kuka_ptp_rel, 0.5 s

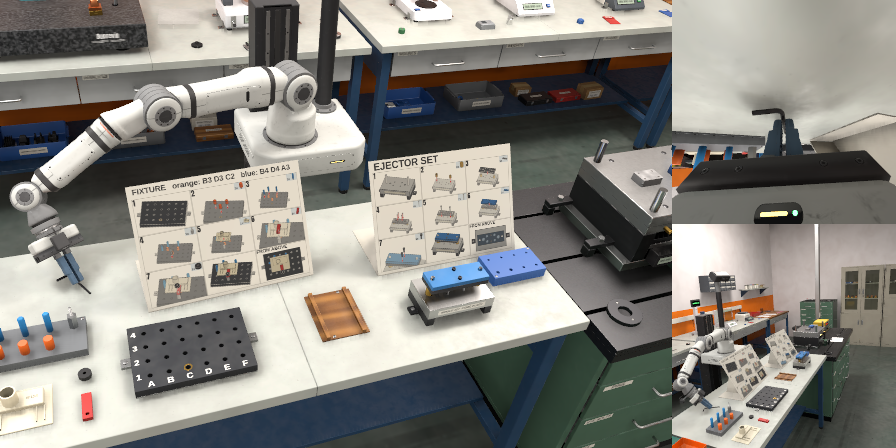R joints 74 80 40 43 76 60, 391 -641 24, 59 32 -74, -48 88 0, 5. Torso joints 562. Base. Camera 1633 -515 1150, -71 31 -63, 34 94 8

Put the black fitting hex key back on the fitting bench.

PTP_REL {A1 -0.02, A2 0.36, A3 -0.30, A4 -0.13, A5 -0.17, A6 0.11}
GRIP(0.3)
